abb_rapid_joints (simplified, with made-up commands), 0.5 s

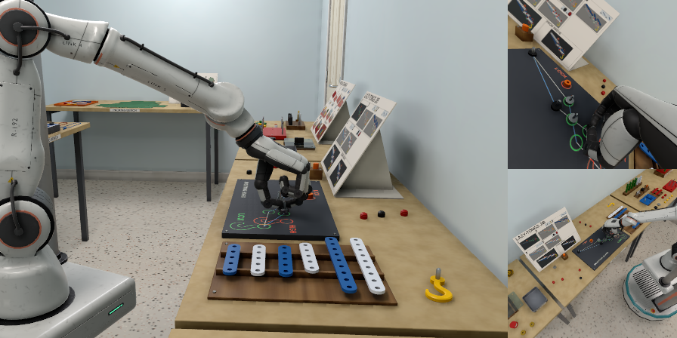R joints -47 -1 118 -31 30 25, 456 404 17, 5 3 -100, 85 53 6, 0, tips 24 52 154, 26 77 156, 9 62 97, -14 59 86, -30 57 79. Torso joints 300. Base. Camera 817 -594 372, -40 89 -24, 91 41 1
MoveAbsJ [-47.5,-1.2,117.8,-31.1,30.2,25.4], v10, fine, tool0;
g_MoveTo 0.0;
Set_thumb [24.1,52.0,154.4];
Set_index [26.2,77.4,156.4];
Set_middle [9.4,61.9,96.6];
Set_ring [-13.8,58.7,86.1];
Set_little [-30.4,56.7,78.6];
Set_torso [300.4];
Set_base [0.0,0.0,0.0];

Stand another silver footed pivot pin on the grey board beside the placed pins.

MoveAbsJ [-47.4,-1.0,118.4,-31.5,29.2,26.4], v20, fine, tool0;
g_MoveTo 1.3;
Set_thumb [24.0,47.9,154.7];
Set_index [26.1,81.4,156.7];
Set_middle [9.3,61.8,97.2];
Set_ring [-13.9,58.9,85.8];
Set_little [-29.7,56.7,78.9];
Set_base [0.2,0.1,0.0];
